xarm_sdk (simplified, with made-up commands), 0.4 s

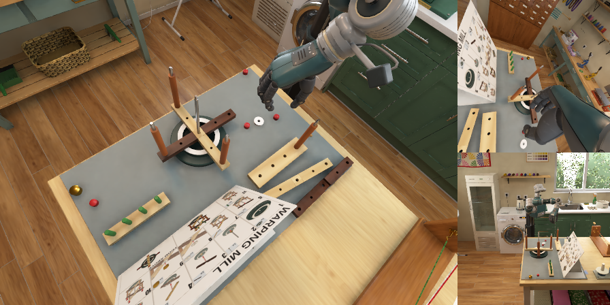R 596 -288 339, -1 11 -99, 12 -99 -11, 36, tips 15 22 125, 21 72 126, 4 72 126, -13 73 122, -28 75 109. Base. Camera 909 -408 726, -42 3 -91, -10 99 9
arm.set_servo_cartesian([595.7, -287.7, 339.5, -173.7, -0.3, 7.0])
arm.set_gripper_position(316)
arm.move_thumb(15.2, 21.6, 124.6)
arm.move_index(20.9, 72.3, 125.8)
arm.move_middle(3.7, 72.4, 125.7)
arm.move_ring(-12.6, 72.7, 121.6)
arm.move_little(-27.7, 74.9, 109.3)
base.move(0.0, 0.0, 0.0)

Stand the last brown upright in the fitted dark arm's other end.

arm.set_servo_cartesian([559.4, -202.1, 293.8, -173.3, -0.1, 3.3])
arm.set_gripper_position(315)
arm.move_thumb(15.4, 21.7, 124.6)
arm.move_index(20.8, 71.5, 125.8)
arm.move_middle(3.8, 71.6, 125.6)
arm.move_ring(-12.6, 73.4, 121.6)
arm.move_little(-27.6, 74.7, 109.3)
base.move(0.0, 0.1, 0.0)
